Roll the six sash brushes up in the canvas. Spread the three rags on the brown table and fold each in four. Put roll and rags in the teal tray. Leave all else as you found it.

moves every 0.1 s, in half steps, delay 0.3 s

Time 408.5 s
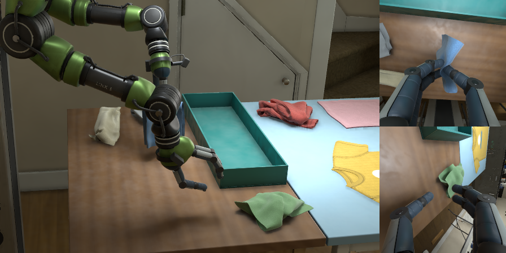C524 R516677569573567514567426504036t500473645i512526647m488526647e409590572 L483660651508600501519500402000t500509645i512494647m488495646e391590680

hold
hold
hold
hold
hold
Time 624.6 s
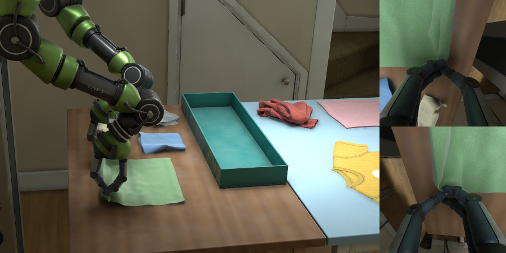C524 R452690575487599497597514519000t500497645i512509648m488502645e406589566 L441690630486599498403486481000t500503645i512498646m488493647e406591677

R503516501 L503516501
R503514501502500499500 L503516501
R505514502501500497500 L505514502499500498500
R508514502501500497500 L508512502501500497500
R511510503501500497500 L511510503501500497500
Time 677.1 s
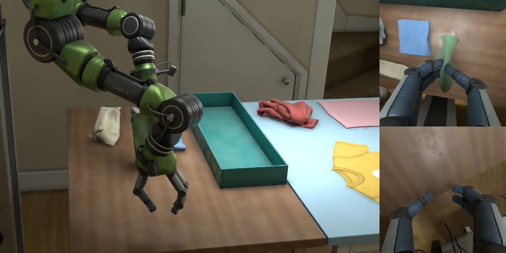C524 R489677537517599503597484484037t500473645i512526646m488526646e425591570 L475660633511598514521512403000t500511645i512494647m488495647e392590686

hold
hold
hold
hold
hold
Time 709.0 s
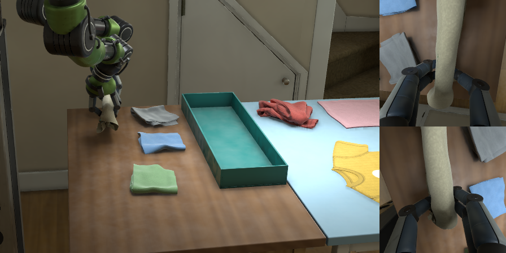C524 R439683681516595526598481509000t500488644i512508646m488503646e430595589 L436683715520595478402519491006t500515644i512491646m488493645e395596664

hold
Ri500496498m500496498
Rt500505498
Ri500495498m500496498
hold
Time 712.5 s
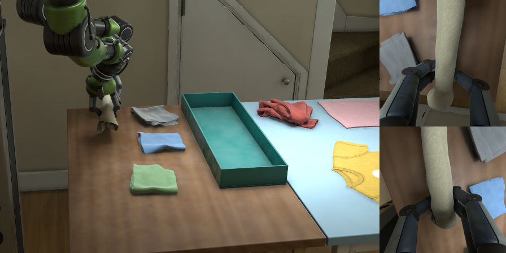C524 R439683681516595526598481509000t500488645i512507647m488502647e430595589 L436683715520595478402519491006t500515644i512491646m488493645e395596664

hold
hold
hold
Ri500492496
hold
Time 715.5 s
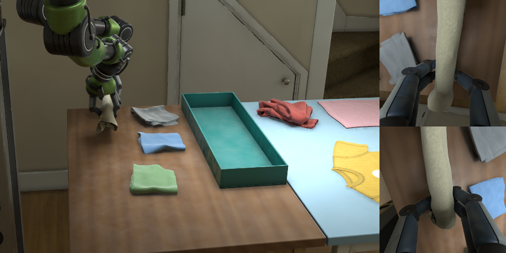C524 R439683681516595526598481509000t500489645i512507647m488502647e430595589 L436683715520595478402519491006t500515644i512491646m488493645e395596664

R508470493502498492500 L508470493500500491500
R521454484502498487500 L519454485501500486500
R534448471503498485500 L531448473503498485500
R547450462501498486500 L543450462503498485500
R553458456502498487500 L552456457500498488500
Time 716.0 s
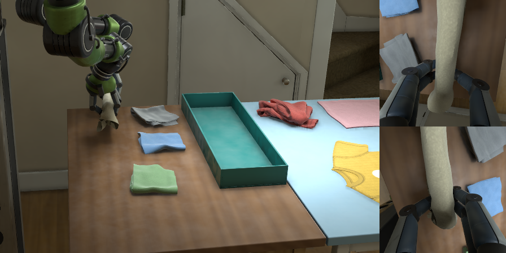C524 R440681680518595526597479509000t500489645i512507647m488502647e430596588 L437681715522595477403521491006t500515644i512491646m488493645e394596663

R559468453501498490500 L556466452500498491500
R562474451501498493500 L559474450501498493500
R563480449499498494500 L560480448501498493500
R563482449500498496500 L559484446499496494500
R562486447500496496500 L558486444
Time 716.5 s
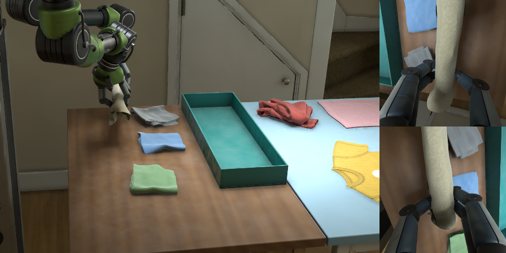C524 R450671673527592528595469511000t500489645i512507647m488502647e428597578 L446671708532593479405530490006t500515644i512491646m488493645e388594660

R562488447 L558488444498498497500
R561490445501498497500 L558490444501498497500
R561492445501498497500 L558492444501498497500
R561494445 L558492444499498498500
R560494443499498498500 L557494443499498498500
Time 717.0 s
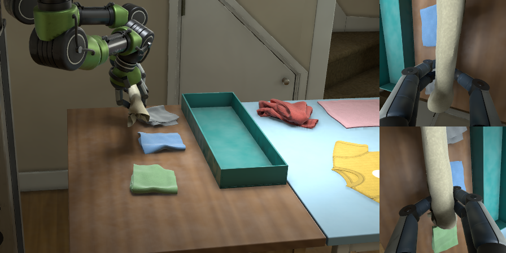C524 R466667660529591528593467513000t500489645i512507647m488502647e426597571 L461667695535592481407533487005t500515644i512491646m488493645e384595667

R560494443499498498500 L557494443499498498500
R560494443 L557494443499498498500
R560496443499498498500 L557494443
R560496443499498498500 L554496442497498499500
R557496443 L554496442
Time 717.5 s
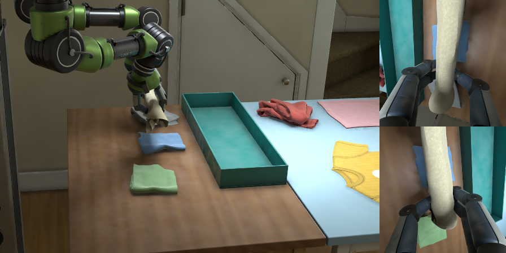C524 R480666648529591529593466514000t500489645i512507647m488502647e425597569 L475666682536591482407534486005t500515644i512491646m488493645e389596675

R557496443500498500500 L554496442499498498500
R557498443500498500500 L556496441500498500500
R559498442500498500500 L556496441
R558498440 L555498439498498501500
R555498444499498498500 L552498441
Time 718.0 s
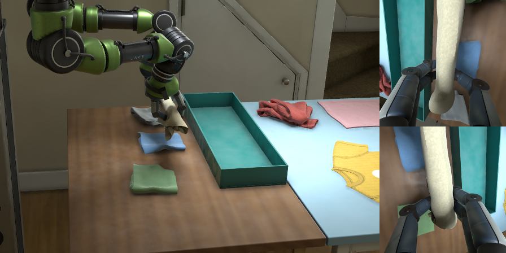C524 R494665635529591530593466516000t500489645i512507646m488502647e426597570 L488665669537591482408534484005t500515644i512491646m488493645e399597678

R546498451 L543498450
R534498462500498500500 L532498463
R518498479 L518498479
R507498492
hold
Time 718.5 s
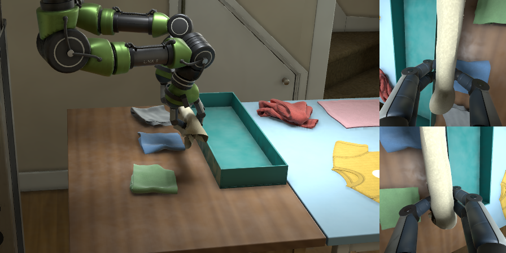C524 R507666623528591530592466517000t500489645i512507646m488502647e430597572 L500665657537591483407534482005t500515644i512491646m488493645e411597678

hold
hold
Lt500493498i500508497
hold
L498498501
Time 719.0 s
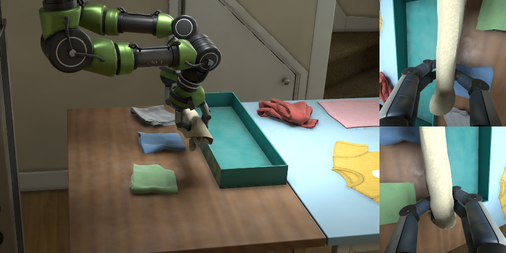C524 R508666621528591530592466518000t500489645i512507646m488502647e431597572 L501665655537591482408534482005t500515644i512491646m488493645e412597677

Lm500504499
Rm500492496
Rt500506498i500495498m500494497 Lt500494498m500504499
Rt500504499i500496499m500495498
Lt500493498i500509497
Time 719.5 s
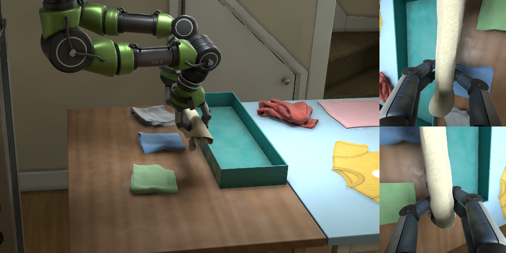C524 R508666621528591530592466518000t500489645i512507646m488502647e431597572 L501665655537591482408534482004t500513644i512492646m488494645e412597677

Ri500496498
Rt500505498
Lt500493497m500505498
Ri500495498
hold
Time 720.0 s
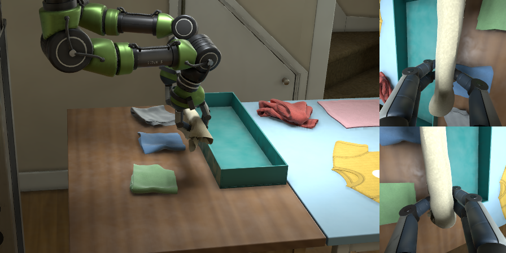C524 R508666621528591530592466518000t500488645i512507647m488502647e431597572 L501665655537591482408534482003t500513644i512492647m488494645e412597677

hold
Li500507497
L498500501500498500500
hold
hold
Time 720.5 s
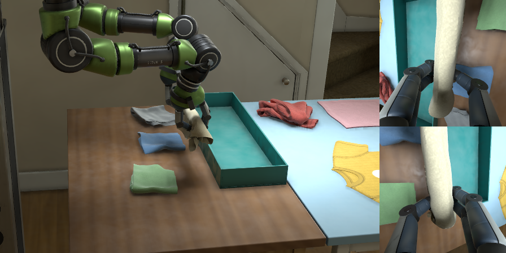C524 R508666621528591531592466518000t500488645i512507647m488502647e431597572 L501665655537591482408534483001t500512643i512494646m488494645e412597677

hold
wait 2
B502500500
B503500500
B505500500
B506500500
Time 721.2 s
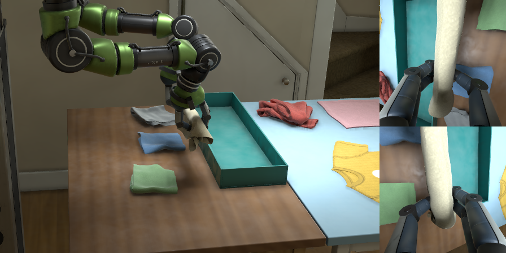C524 R508666621528591531592466518000t500488645i512507647m488502647e431597572 L501665655537591483408534482001t500512643i512495646m488494645e412597677

B508500500
R499498498 B509500500
B509500500
B509500500
B510500500
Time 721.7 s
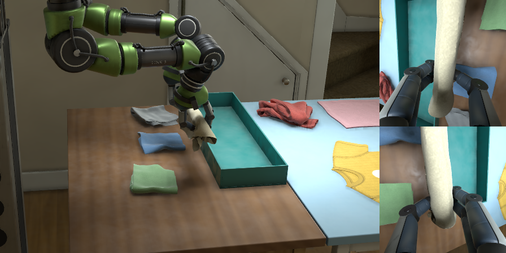C524 R512666622528591531592466518000t500488645i512507647m488502647e435597573 L505665656537591483408534482000t500512643i512495646m488494645e416597678

B511500500
B510500500
B509500500
B509500500
L496496500 B508500500
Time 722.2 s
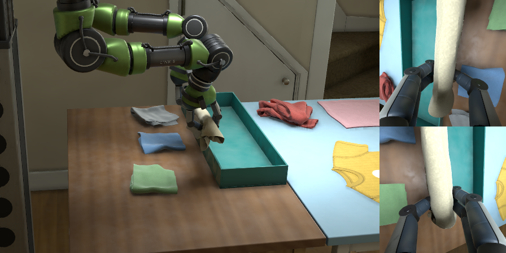C524 R517665623528591531592466518000t500488645i512507647m488502647e440597574 L510665657537591483408534482000t500512643i512495646m488494645e421597679

B507500500
B505500500
B504500500
hold
hold
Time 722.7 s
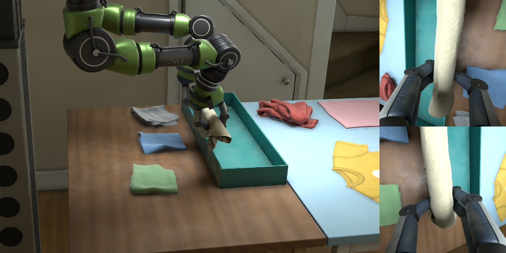C524 R521665623528591531592466518000t500488645i512507647m488502647e444597575 L514665658537591483408534482000t500512643i512495646m488494645e425597680

B501500500
B504500500
B506500500
B507500500
B508500500
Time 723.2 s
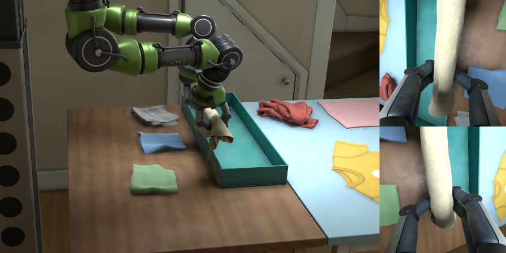C524 R522665624528591531592466518000t500488645i512507647m488502647e444597575 L515665658537591483408534482000t500512643i512495646m488494645e425597680

B509500500
B510500500
B510500500
B509500500
B508500500
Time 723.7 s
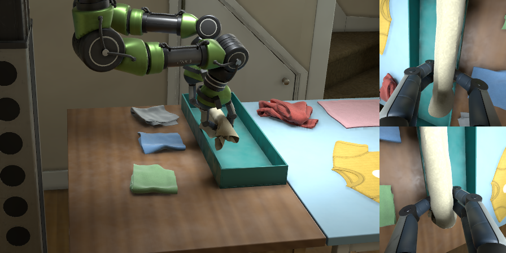C524 R527665624528591531592466518000t500488645i512507647m488502647e450597576 L520665659537591483408534482000t500512643i512495646m488494645e431597681

B507500500
B505500500
B503500500
hold
hold
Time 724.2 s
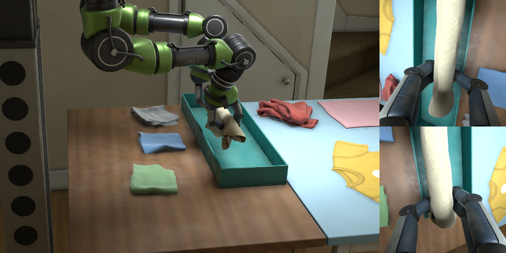C524 R531666625528591531592466518000t500488645i512507647m488502647e453597576 L524665660537591483408534482000t500512643i512495646m488494645e435597682

hold
hold
hold
R510500501 L510500501t500494498
R521502504t500503499i500498499m500499499 L521502504t500496499i500502498m500501499
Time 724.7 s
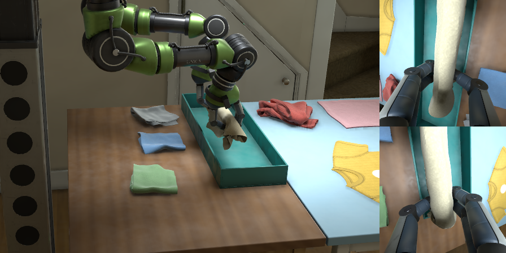C524 R531665625528591531592466518000t500488645i512507647m488502647e454597576 L524665660537591483408534482000t500512643i512495646m488494645e435597682

R539504508t500499500i500504499m500507499 L539504508t500501501i500495500m500495501
R552506510t500496501i500507500m500512500 L553506512t500504502i500490501m500491502
R560508512i500507500m500512500 L560508512t500505502i500491501m500491502
R560510512t500497500i500505500 L560510512i500493501m500494501
R560514512t500498500m500503500 L559514511t500502501i500497500
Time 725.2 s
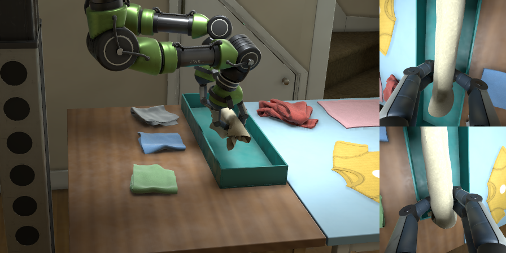C524 R536666626528591531592466518004t500487645i512510647m488506646e460597579 L529666661537591483408534482004t500513644i512492646m488492645e441597681

R557518511 L557518511
R552524510i500499500 L554524511
R549530509498500501500i500499500 L547532510i500501500
R539542508t500501499 L539542508t500499499
R529548507 L529550507501500502500
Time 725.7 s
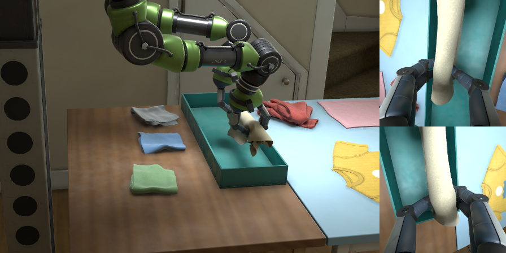C524 R550670629528591531592466518016t500482646i512516647m488515647e473594584 L543670664537591482408534482017t500518646i512484647m488484647e456593681

R514546504t500501500 L516546505
R505536502500500500500 L505536502
R497526499499500503500 L496526500
R492522498 L493520499498500501500
R490522499499500503500 L490522499499500503500
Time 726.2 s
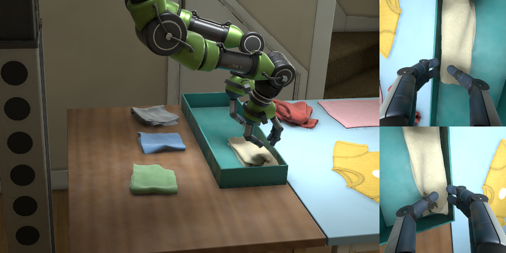C524 R557680631527592530593467518015t500483645i512515647m488515647e484589588 L551680665536592482407533482015t500517645i512484647m488484647e467589681

R487528498499500503500 L487528498500500504500
R485530497499500503500 L485532497500500504500
R482530496500500504500 L482530496500500504500
R479528496500500504500 L479528496497500504500
R475524496 L474524494497500504500
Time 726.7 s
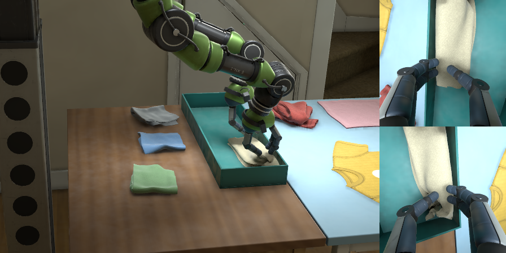C524 R556686630525592529593469518015t500484646i512515647m488515647e488588589 L549686665534592482407531482015t500517645i512484647m488484647e471587681

R469522494499500503500 L469520494499500503500
R464520493497500504500 L467518494499500503500
R463518491497500504500 L464514493499500503500
R464514493497500504500m500498499 L464512493500500504500
R467512494i500497499m500497499 L469510494m500502500
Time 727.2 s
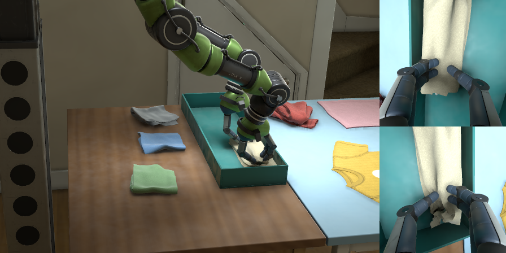C524 R551692629522593529594472518016t500484646i512516647m488516647e487588589 L544692664531593481406528482016t500517645i512484647m488484647e471587681

R474508494499500503500 L476506495499500503500
R481506495i500497499m500494499 L485502497i500501499
Ri500496499 Lm500502499
Rm500493498
Ri500495499m500492498
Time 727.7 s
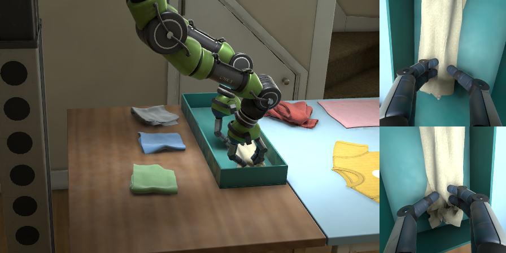C524 R545693628521593529595473518016t500485645i512517647m488519647e482590588 L538694663530594481405526481016t500517645i512484647m488483647e466589680

Rm500492498 Lt500500501m500502500
Rm500491498 Lt500499500m500501500
Lt500496498i500503499m500503499
Ri500496499m500491498 Lt500494498i500505499m500505499
hold
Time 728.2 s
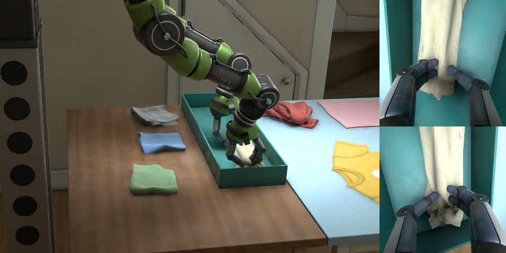C524 R545693628521593529595473518016t500484645i512516647m488517647e482590588 L538694663530594481405526481016t500517646i512484646m488484646e466590680

Ri500496499m500491498
hold
Rm500491498 Lt500498499i500503499m500503499
Lt500501501i500501500m500501500
Lt500502501
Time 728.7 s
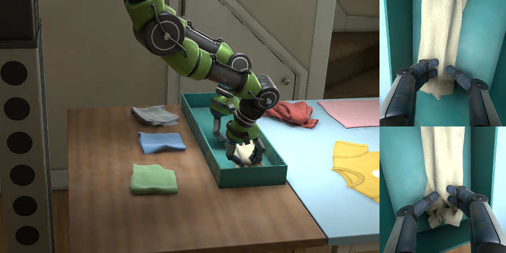C524 R545693628521593529595473519015t500484645i512515647m488516647e482590588 L537694663530594481405526481013t500514645i512484646m488484646e466590680

hold
Rm500498500 Lm500501500
Ri500498499m500499500
R495504498t500493500i500506499m500508501 L497498499t500501500i500499500m500499500
R495498498t500485500i500514499m500517501 L497490499t500506500i500495500m500495500
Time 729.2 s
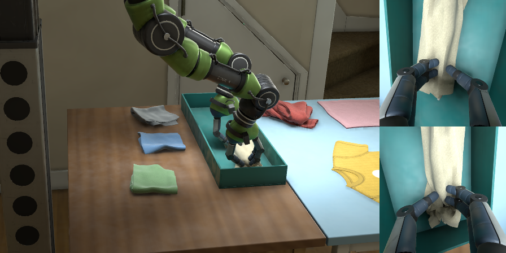C524 R545693628521594529595473519012t500483646i512514647m488510645e482590588 L537694663529594481405526481013t500515645i512485647m488485646e466590680

R496486497t500484499i500515499m500519501 L497480499t500511500i500490500m500490500
R499470498t500493500i500510501m500517501 L500466500t500512500i500489500m500489500
R499458498i500504501m500508500 L500458500
R497454499501500502500t500502500i500500501m500501500 L497454499
R495454498m500497500 L497454499t500502500
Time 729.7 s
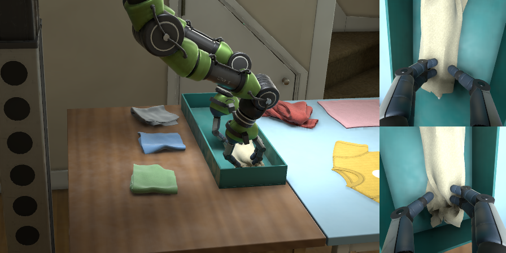C524 R544692628520594528595474519040t500469645i512527645m488526646e480591587 L537692663529594481405526481027t500523645i512478647m488478647e463591681

R497454499 L495456498501500502500
R496454500 L496456497
R495456498499500503500 L495456498499500503500
R495460498 L495458498
R495466498 L496466500
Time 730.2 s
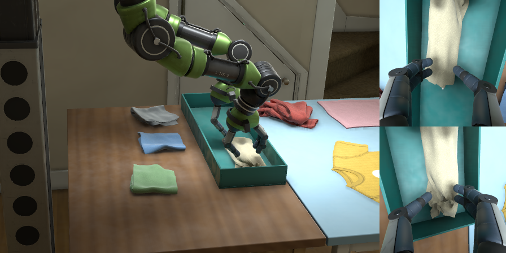C524 R544682628519594529595475518041t500470645i512528647m488529646e475593585 L537682662529594481405525481039t500529645i512472647m488472647e457593681

R496476500 L496476500
hold
hold
hold
hold
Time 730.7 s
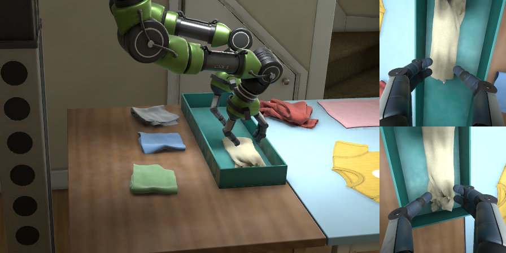C524 R543674628518594528595476519041t500470645i512528647m488528646e472594584 L536674662528594481405524481040t500529645i512472647m488472647e454594681

R497498499
R497498499
hold
hold
hold
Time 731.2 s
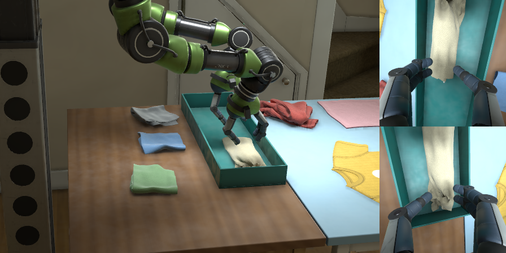C524 R543674628518594528595476519041t500470645i512528647m488528646e472594584 L536674662528594481405524481040t500529645i512472647m488472647e454594681

L488496502499494503500t500498500i500503500m500502500
L477494504500486504500t500495500i500505500m500505500
L462492505498474505500i500504500
L453490506497466506500i500503499
L448492506498462508500i500501500
L447494504498462508500
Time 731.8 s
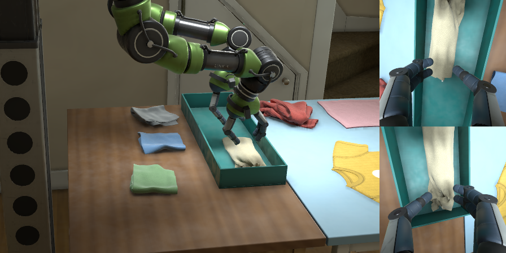C524 R543674628518594528595476519041t500470645i512528647m488528646e472594584 L534674663527595482406523476034t500526645i512476647m488475647e451595681

L449496503498460508500
L450496501498460508500
L453496499498460508500
L453498499498460508500
L453500499498460508500
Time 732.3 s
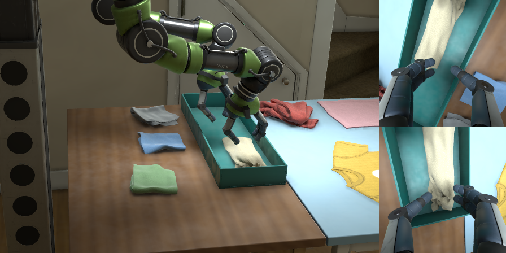C524 R543674628518594528595476519041t500470645i512528647m488528646e472594584 L524672664526596488414517452030t500524645i512477647m488477647e440597682

L452500497498460508500
L454500496497462506500
L456502495497462506500
L456504495497460506500
L455506493498460508500
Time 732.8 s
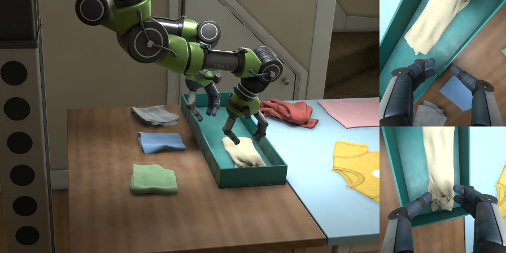C524 R543674628518594528595476519041t500470645i512528647m488528646e472594584 L513672664522597495435511425030t500524645i512477647m488477647e426597683

L455506493498460508500
L457506492499460507500
L457508492499460507500
L457512492499462507500
L457514492498462508500
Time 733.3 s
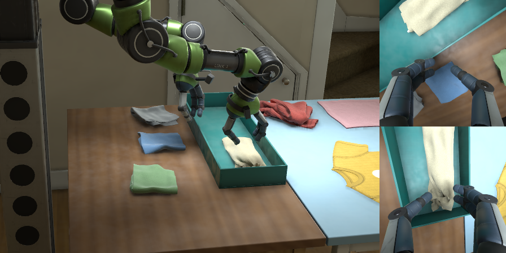C524 R543674628518594528595476519041t500470645i512528647m488528646e473594584 L503673663517599499460506409030t500524645i512477647m488477647e416597683

L458516491498460508500
L457520490500460509500
L457524490500460509500
L457534490501462511500
L457542490501464511500
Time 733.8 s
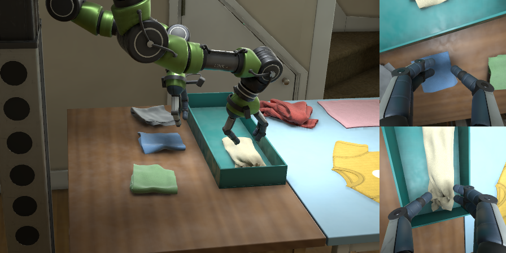C524 R543674628518594528595476519041t500470645i512528647m488528646e473594584 L494676661510599502490504401030t500524645i512477647m488477647e407595685

L465548490503472510500
L474546491505480509500
L485530494
L494514497
hold
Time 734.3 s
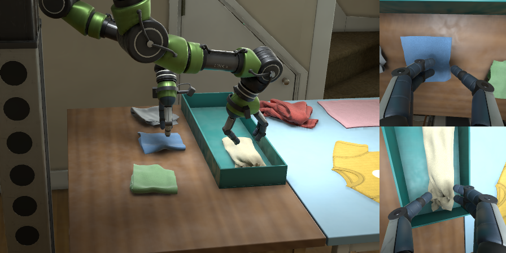C524 R543674628518594528595476519041t500470645i512528647m488528646e473594584 L485685659501600506516506401030t500524645i512477647m488477647e404594687

hold
hold
L499504498
L499512498
L499522498
L499530498
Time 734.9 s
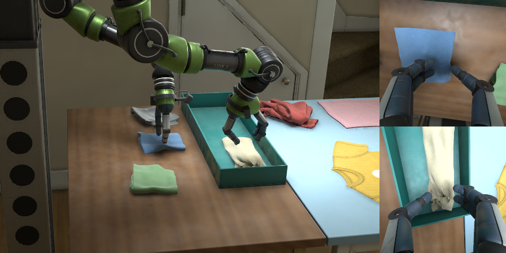C524 R543674628518594528595476519041t500470645i512528647m488528646e473594584 L484688659499600507519507402030t500524645i512477647m488477647e404594687

L497532499
L496532497
L496528497
L499522498
L499512498
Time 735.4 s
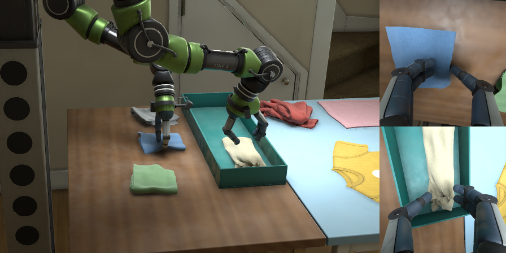C524 R543674628518594528595476519041t500470645i512528647m488528646e473594584 L484695658499600507519507402030t500524645i512477647m488477647e407595687

hold
hold
Lt500501501
hold
Lt500498501i500504500m500504500
Lt500496500i500505500m500505500
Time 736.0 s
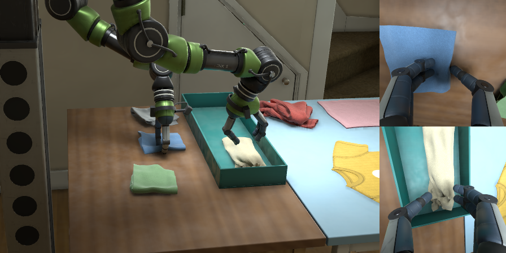C524 R543674628518594528595476519041t500470645i512528647m488528646e473594584 L484697658499600507519507402029t500523645i512477647m488477647e409595687

Lt500496500i500505500m500505500
Lt500495500i500505500m500505500
L497504502t500495500i500505500m500505500
Lt500496500i500505500m500505500
Lt500495500i500505500m500505500
Lt500495500i500505500m500505500
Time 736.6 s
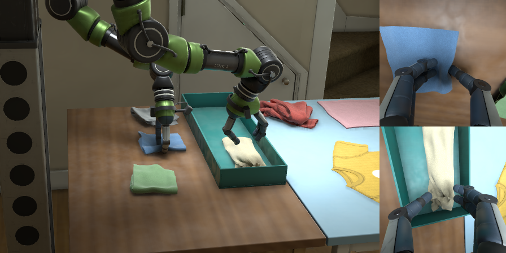C524 R543674628518594528595476519041t500470645i512528647m488528646e473594584 L484697658499600507519507402018t500518645i512483647m488483647e409595687

Lt500495500i500505500m500505500
Lt500495500i500506500m500505500
Lt500494500i500506500m500501500
Lt500496499i500502499
L496506500t500493497i500506498m500506498
Lt500488495i500510496m500511496
